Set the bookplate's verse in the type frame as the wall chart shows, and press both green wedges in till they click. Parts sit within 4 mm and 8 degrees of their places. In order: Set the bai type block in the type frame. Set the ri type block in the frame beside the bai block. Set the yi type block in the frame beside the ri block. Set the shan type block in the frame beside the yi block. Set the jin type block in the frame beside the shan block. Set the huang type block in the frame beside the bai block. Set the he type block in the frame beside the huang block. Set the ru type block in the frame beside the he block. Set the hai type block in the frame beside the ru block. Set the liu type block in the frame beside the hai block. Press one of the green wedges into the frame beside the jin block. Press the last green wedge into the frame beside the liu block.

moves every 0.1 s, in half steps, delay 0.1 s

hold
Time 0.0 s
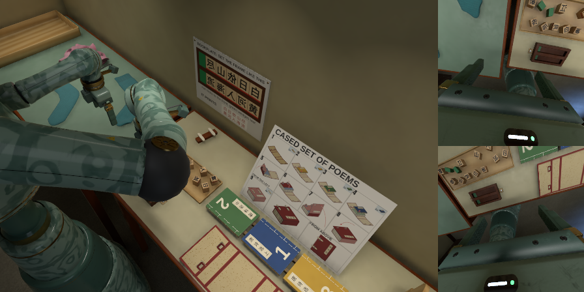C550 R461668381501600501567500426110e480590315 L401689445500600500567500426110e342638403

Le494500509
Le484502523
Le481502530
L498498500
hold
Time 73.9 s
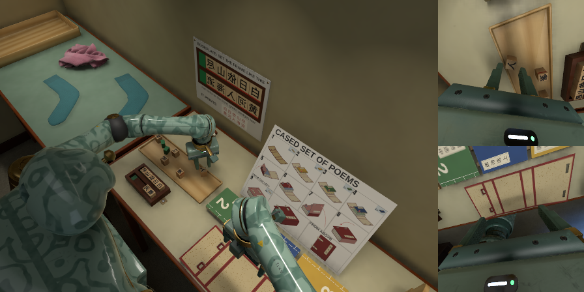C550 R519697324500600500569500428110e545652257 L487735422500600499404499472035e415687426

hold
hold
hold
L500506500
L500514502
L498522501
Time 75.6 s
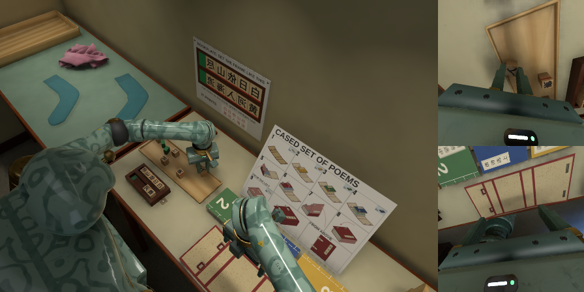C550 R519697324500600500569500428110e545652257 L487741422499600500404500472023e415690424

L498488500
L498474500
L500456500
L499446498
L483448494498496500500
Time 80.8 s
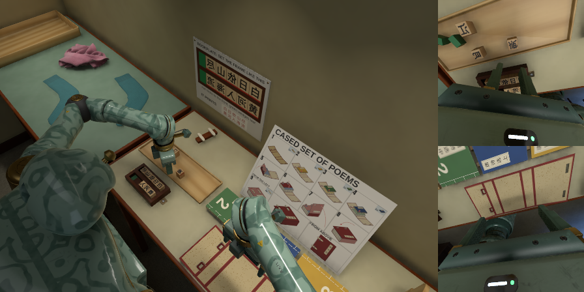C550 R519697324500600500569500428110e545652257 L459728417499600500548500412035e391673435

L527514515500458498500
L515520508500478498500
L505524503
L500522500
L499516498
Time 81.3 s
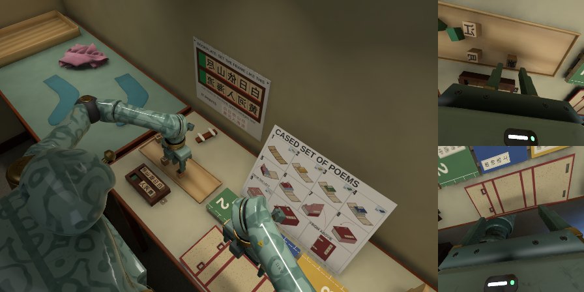C550 R519697324500600500569500428110e545652257 L465733420500600500570500428035e394675435

L499508498
hold
hold
hold
L499508498
L499516496
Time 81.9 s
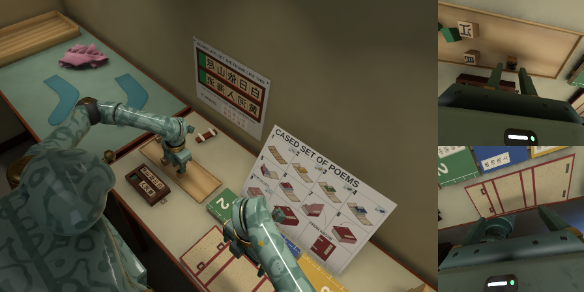C550 R519697324500600500569500428110e545652257 L465735420500600500569500428035e394676434

L499522496
L499524498
L498520500
L498512500
hold
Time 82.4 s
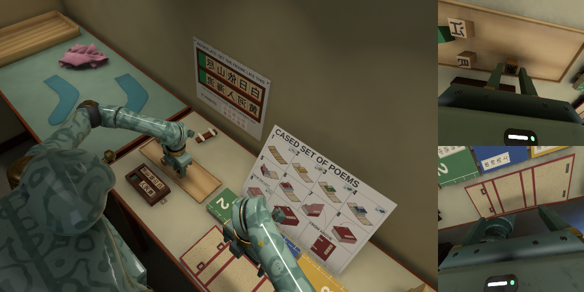C550 R519697324500600500569500428110e545652257 L465741419500600500569500428035e394679434

hold
L500498500500500500479
hold
hold
hold
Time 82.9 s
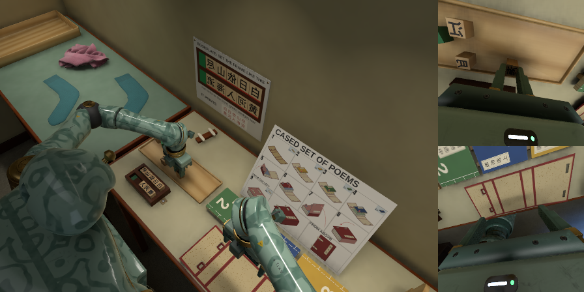C550 R519697324500600500569500428110e545652257 L465741419500600500569500428023e394679434

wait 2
L500488500
L500474500
L499458498
L497446497500502500500
L488446497500512500500
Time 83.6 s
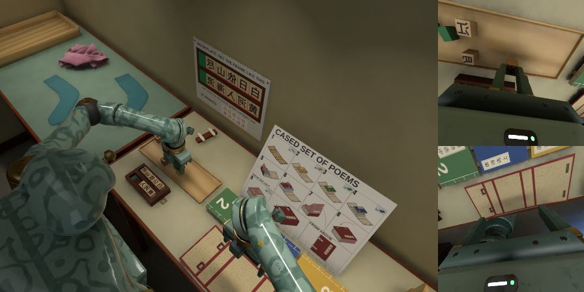C550 R519697324500600500569500428110e545652257 L464733419500600500569500428023e393675435

L479456495500526500500
L460468488500548500500
L441478482500568500500
L423488478500588502500
L413496476500600502500
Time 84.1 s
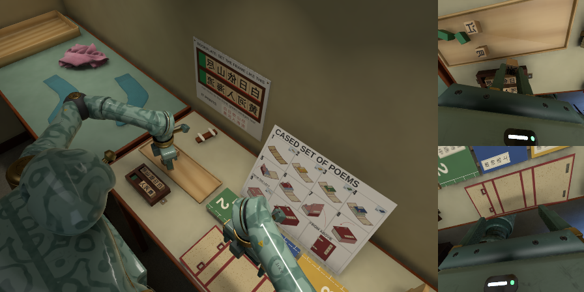C550 R519697324500600500569500428110e545652257 L452725416501600500525500403023e382672436

L409500475498606501500
L409502475498606500500
L421504477500594500500
L435506481500576502500
L456514486500552502500
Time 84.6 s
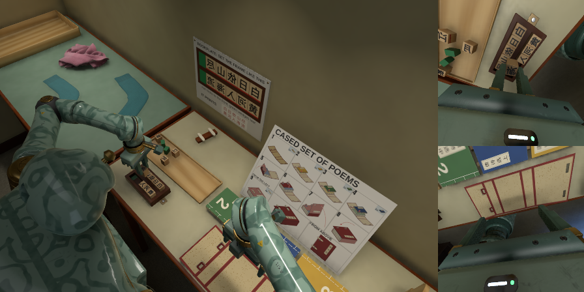C550 R519697324500600500569500428110e545652257 L430726410500600500441500419023e361673432

L473520492500530500500
L486526497500514500500
L496530499
L500526500
L500516498
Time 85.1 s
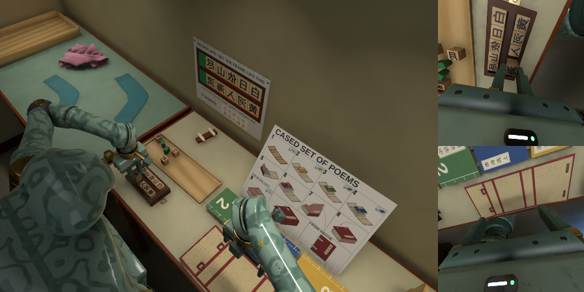C550 R519697324500600500569500428110e545652257 L427733409500600500430500428023e358676430

L499506498
L498502500
hold
hold
L500502498500502500500
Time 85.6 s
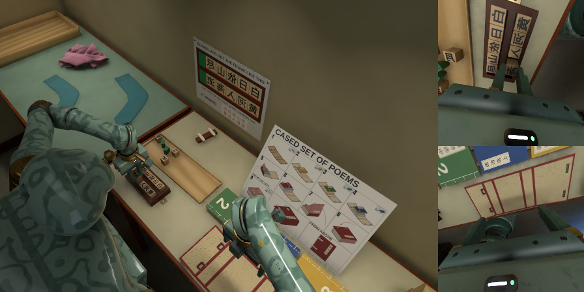C550 R519697324500600500569500428110e545652257 L427734409500600500430500428023e357676430

L503508497
L503516497
L500520498
L503518497
L503514495
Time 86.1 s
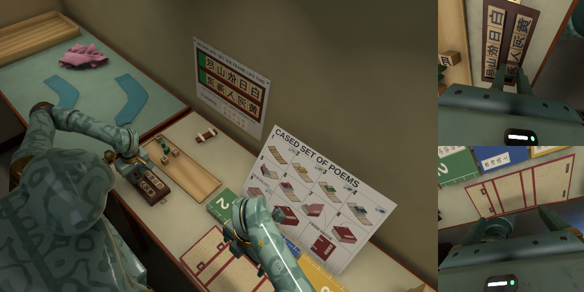C550 R519697324500600500569500428110e545652257 L427738409500600500430500429023e358678430

L503508497
L500506498
hold
hold
hold
L498502500500500500510
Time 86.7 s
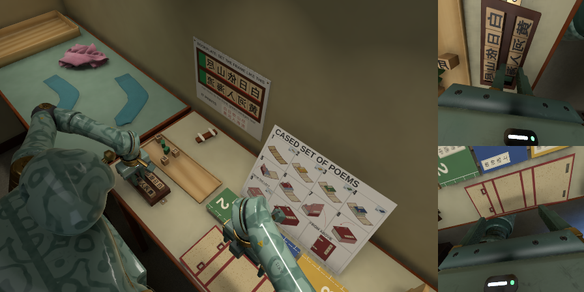C550 R519697324500600500569500428110e545652257 L428739408500600500430500429023e359679430

L498502500500500500506
L500500500
L500498500
L500484500
L500460500
